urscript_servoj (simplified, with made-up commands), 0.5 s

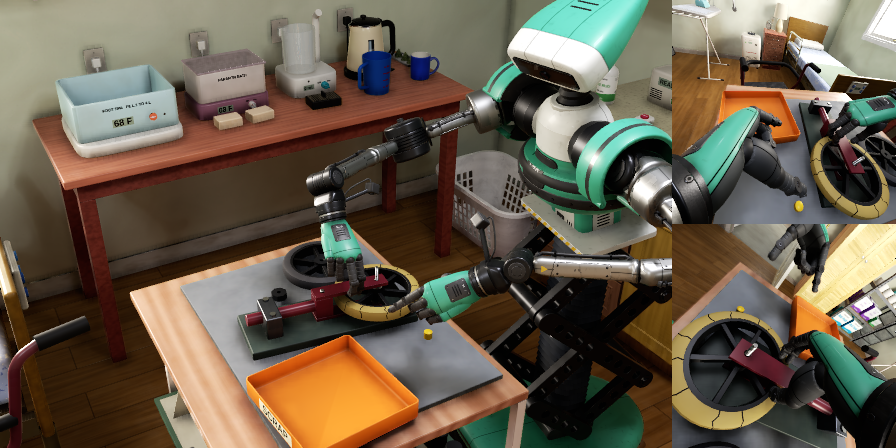R joints 79 12 -64 57 92 -74 -54, 586 40 104, 0 1 -100, -1 100 1, 46, tips 15 16 125, 24 78 126, 6 78 126, -10 40 66, -22 39 59. L joints 29 86 -32 124 65 -26 79, 512 222 164, 21 -71 -67, -96 -28 0, 71, tips 15 12 123, 15 -103 125, 6 -44 74, -10 -40 66, -22 -39 59. Torso joints 221. Base. Camera 1032 1345 1053, -26 -82 -50, -95 32 -2
right: servoj([1.3868, 0.2011, -1.1191, 0.9961, 1.5999, -1.2843, -0.9373])
right: rq_move(132)
right: set_thumb([0.015, 0.016, 0.125])
right: set_index([0.024, 0.078, 0.126])
right: set_middle([0.006, 0.078, 0.126])
right: set_ring([-0.010, 0.040, 0.066])
right: set_little([-0.022, 0.039, 0.059])
left: servoj([0.5041, 1.4959, -0.5520, 2.1638, 1.1288, -0.4583, 1.3873])
left: rq_move(67)
left: set_thumb([0.015, 0.012, 0.123])
left: set_index([0.015, -0.103, 0.125])
left: set_middle([0.006, -0.044, 0.074])
left: set_ring([-0.010, -0.040, 0.066])
left: set_little([-0.022, -0.039, 0.059])
set_torso([0.221])
set_base([0.000, 0.000, 0.0000])

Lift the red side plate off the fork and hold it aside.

right: servoj([1.3765, 0.1992, -1.1192, 0.9890, 1.5971, -1.2761, -0.9485])
right: rq_move(159)
right: set_thumb([0.015, 0.022, 0.125])
right: set_index([0.024, 0.070, 0.126])
right: set_middle([0.006, 0.071, 0.126])
right: set_ring([-0.010, 0.040, 0.065])
right: set_little([-0.021, 0.040, 0.058])
left: rq_move(66)
left: set_index([0.016, -0.105, 0.123])
left: set_ring([-0.010, -0.040, 0.065])
left: set_little([-0.021, -0.039, 0.059])
set_base([0.000, 0.000, -0.0004])
